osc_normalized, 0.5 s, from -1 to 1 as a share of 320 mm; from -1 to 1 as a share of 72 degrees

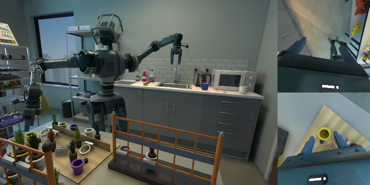R 86 -593 103, -9 -21 -97, -92 40 0, 65. L 419 405 485, 0 0 -100, 0 -100 0, 110. Base. Camera 1038 -670 482, -68 70 -22, 71 70 3

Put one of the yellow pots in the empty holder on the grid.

[0.003, 0.002, -0.121, 0.009, -0.002, 0.000, -0.18, 0.000, 0.000, 0.000, 0.000, 0.000, 0.000, -1.00, 0.000, 0.000, 0.000]
